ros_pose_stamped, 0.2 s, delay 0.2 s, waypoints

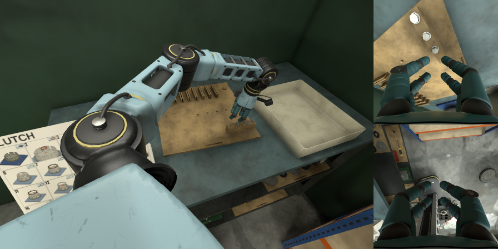R 434 -259 273, 0 0 -100, -30 -95 0, 15, tips 19 -16 131, 19 15 131, -19 16 131, -19 -16 131. L 545 399 107, -12 14 -98, -76 -65 0, 20, tips 19 18 131, 19 -19 131, -19 -18 131, -19 18 131. Base. Head 58 49. Camera 95 67 638, 34 56 -75, 85 -52 0
right_pose: {position: {x: 0.4338, y: -0.2594, z: 0.2735}, orientation: {x: 0.989, y: -0.150, z: 0.002, w: 0.001}}
right_gripper: {position: 0.0147}
right_thumb: {thumb_x: 0.0186, thumb_y: -0.0156, thumb_z: 0.1306}
right_index: {index_x: 0.0186, index_y: 0.0154, index_z: 0.1310}
right_middle: {middle_x: -0.0186, middle_y: 0.0158, middle_z: 0.1307}
right_ring: {ring_x: -0.0186, ring_y: -0.0156, ring_z: 0.1307}
left_pose: {position: {x: 0.5446, y: 0.3989, z: 0.1070}, orientation: {x: -0.905, y: 0.416, z: 0.086, w: 0.039}}
left_gripper: {position: 0.0204}
left_thumb: {thumb_x: 0.0190, thumb_y: 0.0181, thumb_z: 0.1314}
left_index: {index_x: 0.0186, index_y: -0.0185, index_z: 0.1308}
left_middle: {middle_x: -0.0186, middle_y: -0.0181, middle_z: 0.1307}
left_ring: {ring_x: -0.0186, ring_y: 0.0183, ring_z: 0.1309}
base: {forward: 0.0000, left: 0.0000, turn_left: 0.000}
head: {pan: 1.020, tilt: 0.850}

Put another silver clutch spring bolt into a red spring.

right_pose: {position: {x: 0.4341, y: -0.2590, z: 0.2734}, orientation: {x: 0.989, y: -0.150, z: 0.002, w: 0.001}}
right_thumb: {thumb_x: 0.0186, thumb_y: -0.0156, thumb_z: 0.1304}
right_index: {index_x: 0.0186, index_y: 0.0152, index_z: 0.1309}
right_ring: {ring_x: -0.0186, ring_y: -0.0153, ring_z: 0.1303}
left_pose: {position: {x: 0.5456, y: 0.3998, z: 0.0893}, orientation: {x: -0.905, y: 0.416, z: 0.086, w: 0.039}}
left_gripper: {position: 0.0199}
left_index: {index_x: 0.0186, index_y: -0.0186, index_z: 0.1307}
left_middle: {middle_x: -0.0186, middle_y: -0.0188, middle_z: 0.1305}
left_ring: {ring_x: -0.0186, ring_y: 0.0168, ring_z: 0.1305}
base: {forward: 0.0000, left: 0.0000, turn_left: -0.001}
head: {pan: 1.019, tilt: 0.850}
